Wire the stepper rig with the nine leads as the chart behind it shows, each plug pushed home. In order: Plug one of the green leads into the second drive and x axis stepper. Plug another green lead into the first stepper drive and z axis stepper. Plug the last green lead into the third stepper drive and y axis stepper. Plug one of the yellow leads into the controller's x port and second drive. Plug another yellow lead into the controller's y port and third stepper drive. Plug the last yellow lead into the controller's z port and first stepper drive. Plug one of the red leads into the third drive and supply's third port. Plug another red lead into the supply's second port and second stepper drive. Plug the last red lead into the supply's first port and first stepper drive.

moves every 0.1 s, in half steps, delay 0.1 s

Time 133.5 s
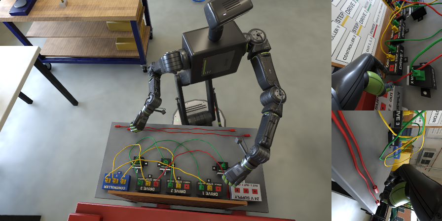C562 R433773371424564506493501400011t515528624i515565626m506543574r490540566l478539559e468758466 L562761293503598481589506545010t515471624i515435626m506456574r490460566l479461559e617713378

L492514512491520487500e493492495
L495506510496512493500e496492498
hold
L501498501
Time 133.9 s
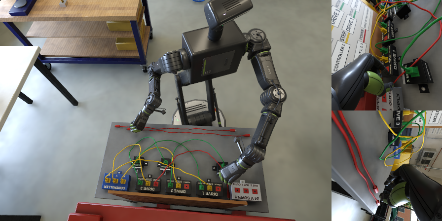C562 R433773371424564506493501400011t515528624i515565626m506543574r490540566l478539559e468758466 L560764295508597476594500533010t515471624i515435626m506456574r490460566l479461559e616711378

hold
hold
L503518503
L503536503
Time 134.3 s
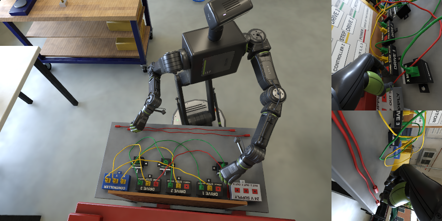C562 R433773371424564506493501400011t515528624i515565626m506543574r490540566l478539559e468758466 L560764295508597476594500533010t515471624i515435626m506456574r490460566l479461559e615710378

L503538503
L503528503497498500500
L503514503
L503504503500500500500
